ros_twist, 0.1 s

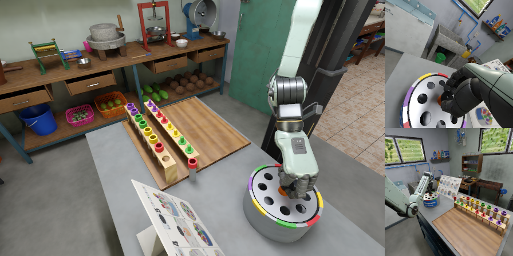R 451 423 162, -1 -1 -100, 34 94 -1, 26, tips 19 33 149, 31 77 150, 8 80 149, -13 50 70. Camera 840 594 648, -32 -69 -65, -90 43 0

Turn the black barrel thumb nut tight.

twist: {linear: {x: 0.000, y: 0.000, z: 0.000}, angular: {x: -0.01, y: 0.04, z: -1.44}}
gripper: {position: 0.011}
thumb: {thumb_x: 0.000, thumb_y: 0.000, thumb_z: 0.000}
index: {index_x: 0.000, index_y: 0.000, index_z: 0.000}
middle: {middle_x: 0.000, middle_y: 0.000, middle_z: 0.000}
ring: {ring_x: 0.000, ring_y: 0.000, ring_z: 0.000}
